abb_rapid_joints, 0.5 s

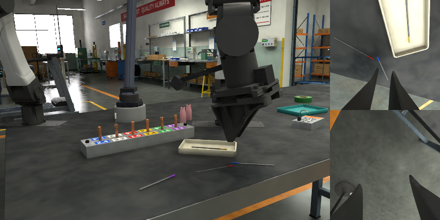R joints 1 22 78 79 92 3, 393 -297 123, 3 -4 -100, 3 100 -4, 75. L joints 2 11 107 63 103 58, 346 292 55, -1 23 -97, -82 55 14, 21. Camera 868 246 208, -97 -15 -20, -14 99 -3
T_ROB_R: MoveAbsJ [1.4,21.8,77.8,78.7,92.4,3.1], vmax, fine, tool0;
T_ROB_R: g_MoveTo 75.0;
T_ROB_L: MoveAbsJ [2.2,11.0,106.7,63.4,103.2,57.6], vmax, fine, tool0;
T_ROB_L: g_MoveTo 21.5;

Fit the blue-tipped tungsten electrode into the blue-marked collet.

T_ROB_L: MoveAbsJ [4.6,8.7,114.7,56.7,111.0,88.8], vmax, fine, tool0;
